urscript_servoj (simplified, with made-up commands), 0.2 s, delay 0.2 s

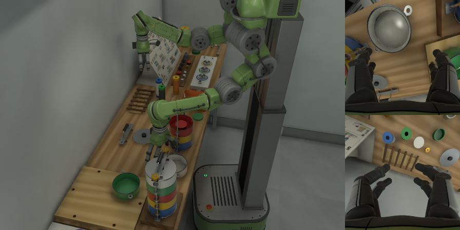R joints 0 -10 72 54 112 157 15, 508 -197 252, 0 0 -100, -12 99 0, 53, tips 18 -34 147, 18 35 147, -18 35 146, -18 -34 147. L joints 21 -33 76 50 142 114 -3, 415 322 103, 0 0 -100, 57 82 0, 126, tips 19 74 146, 18 -74 147, -18 -74 146, -18 74 147. Torso joints 836. Base. Camera 366 1416 1224, 0 -77 -63, -100 1 -1
right: servoj([-0.0009, -0.1695, 1.2636, 0.9341, 1.9585, 2.7418, 0.2632])
right: rq_move(147)
right: set_thumb([0.018, -0.034, 0.147])
right: set_index([0.018, 0.035, 0.147])
right: set_middle([-0.018, 0.035, 0.146])
right: set_ring([-0.018, -0.034, 0.147])
left: servoj([0.3585, -0.5745, 1.3273, 0.8772, 2.4863, 1.9928, -0.0541])
left: rq_move(0)
left: set_thumb([0.019, 0.074, 0.146])
left: set_index([0.018, -0.074, 0.147])
left: set_middle([-0.018, -0.074, 0.146])
left: set_ring([-0.018, 0.074, 0.147])
set_torso([0.836])
set_base([0.000, 0.000, 0.0000])

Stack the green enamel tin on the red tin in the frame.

right: servoj([-0.0006, -0.1681, 1.2630, 0.9333, 1.9590, 2.7414, 0.2632])
right: rq_move(148)
right: set_middle([-0.018, 0.036, 0.146])
right: set_ring([-0.018, -0.035, 0.147])
left: servoj([0.4357, -0.1294, 1.1414, 0.6037, 2.4976, 1.9711, -0.1205])
